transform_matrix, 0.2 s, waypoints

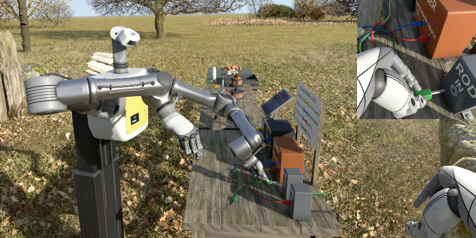R 496 -351 373, 14 21 -97, 83 -55 0, 17, tips 15 28 134, 16 74 136, 7 47 80, -11 43 71. L 694 121 78, 60 -5 -80, 26 -93 26, 1, tips 17 -39 134, 17 -64 135, 7 -49 68, -11 -46 60. Base. Camera 812 -1343 812, -33 90 -29, 94 34 -2
right matrix: 0.535 0.833 0.140 0.496 0.806 -0.553 0.209 -0.351 0.251 0.001 -0.968 0.373; gripper: 0.017; thumb: 0.015 0.028 0.134; index: 0.016 0.074 0.136; middle: 0.007 0.047 0.080; ring: -0.011 0.043 0.071
left matrix: 0.753 0.261 0.603 0.694 0.363 -0.930 -0.050 0.121 0.548 0.257 -0.796 0.078; gripper: 0.001; thumb: 0.017 -0.039 0.134; index: 0.017 -0.064 0.135; middle: 0.007 -0.049 0.068; ring: -0.011 -0.046 0.060
base: 0.000 0.000 0.000

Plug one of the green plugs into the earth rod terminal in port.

right matrix: 0.535 0.833 0.140 0.495 0.807 -0.553 0.208 -0.351 0.251 0.001 -0.968 0.373; gripper: 0.016; thumb: 0.015 0.027 0.134; middle: 0.007 0.047 0.079
left matrix: 0.755 0.259 0.602 0.706 0.361 -0.931 -0.053 0.125 0.547 0.258 -0.797 0.066; gripper: 0.000; thumb: 0.020 -0.073 0.118; index: 0.024 -0.029 0.116; middle: 0.007 -0.048 0.068; ring: -0.011 -0.046 0.061
